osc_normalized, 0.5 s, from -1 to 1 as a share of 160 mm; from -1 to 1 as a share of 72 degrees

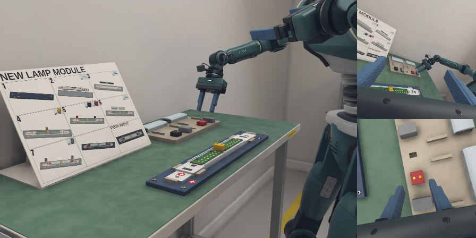R 434 -292 928, 24 41 -88, 86 -51 0, 46. L 311 283 1226, 53 -84 -7, -77 -51 38, 110. Base. Camera 484 1054 1197, 4 -97 -23, -100 -4 0

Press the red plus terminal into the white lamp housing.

[0.053, 0.077, -0.170, 0.000, 0.000, 0.000, 0.17, 0.000, 0.000, 0.000, 0.000, 0.000, 0.000, -1.00, 0.000, 0.000, 0.000]
